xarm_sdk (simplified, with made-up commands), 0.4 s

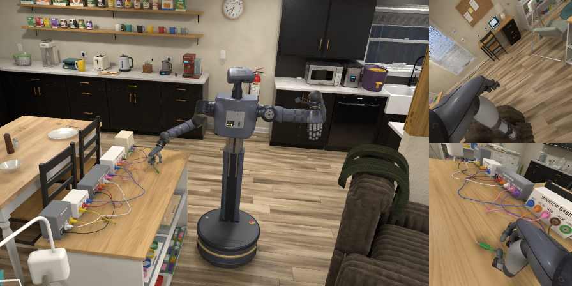R 182 -548 39, 30 21 -93, 58 -82 0, 8, tips 17 31 106, 18 63 108, 6 44 74, -10 40 66, -22 39 60. L 410 452 472, 0 0 -100, -100 0 0, 96, tips 15 12 123, 21 -106 124, 4 -106 125, -13 -107 122, -28 -104 102. Base. Camera 2222 89 1198, -90 -10 -42, -12 99 4
right.set_servo_cartesian([181.8, -548.4, 38.8, 179.8, -21.2, 35.5])
right.set_gripper_position(70)
right.move_thumb(17.5, 30.6, 106.1)
right.move_index(17.9, 63.1, 108.0)
right.move_middle(6.1, 43.7, 74.2)
right.move_ring(-9.6, 40.3, 65.9)
right.move_little(-21.6, 38.8, 59.6)
left.set_servo_cartesian([410.3, 452.0, 472.4, 180.0, 0.0, -90.0])
left.set_gripper_position(850)
left.move_thumb(15.0, 12.0, 123.1)
left.move_index(21.1, -105.7, 124.2)
left.move_middle(4.0, -106.2, 125.3)
left.move_ring(-12.6, -106.9, 121.5)
left.move_little(-28.2, -104.4, 102.2)
base.move(0.0, 0.0, 0.0)

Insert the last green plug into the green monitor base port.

right.set_servo_cartesian([182.4, -548.5, 34.8, 179.7, -21.2, 35.4])
right.set_gripper_position(72)
right.move_thumb(17.2, 29.8, 106.7)
right.move_index(17.8, 63.1, 108.5)
right.move_middle(6.1, 43.8, 74.4)
right.move_ring(-9.7, 41.0, 65.7)
right.move_little(-21.5, 38.7, 59.6)
left.set_servo_cartesian([410.2, 451.9, 472.3, 180.0, 0.0, -90.0])
base.move(0.1, 0.0, 0.0)
